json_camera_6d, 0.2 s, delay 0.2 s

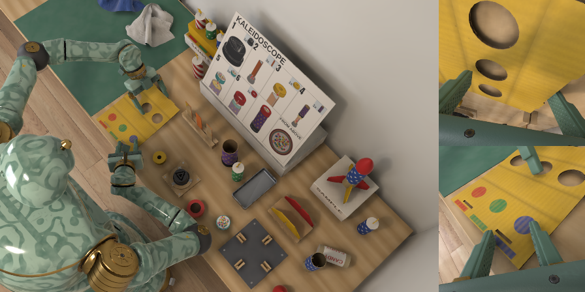R -322 -7 1507, -10 -61 79, 99 -11 4, 46. L -239 -160 1561, 34 73 60, 73 -61 32, 101. Base. Camera 1416, -1 -36 -93
{"right": {"position": [-0.322, -0.007, 1.507], "rotation": [-0.064, -0.786, -0.615, 0.993, -0.113, 0.040], "gripper": 0.046}, "left": {"position": [-0.239, -0.160, 1.561], "rotation": [-0.596, -0.324, 0.735, 0.727, -0.607, 0.323], "gripper": 0.101}, "base": [0.000, 0.000, 0.000]}

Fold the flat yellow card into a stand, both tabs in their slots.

{"right": {"position": [-0.321, -0.001, 1.520], "rotation": [-0.062, -0.811, -0.581, 0.993, -0.108, 0.044], "gripper": 0.046}, "left": {"position": [-0.241, -0.166, 1.549], "rotation": [-0.598, -0.273, 0.754, 0.726, -0.583, 0.364], "gripper": 0.100}, "base": [0.000, 0.000, 0.000]}
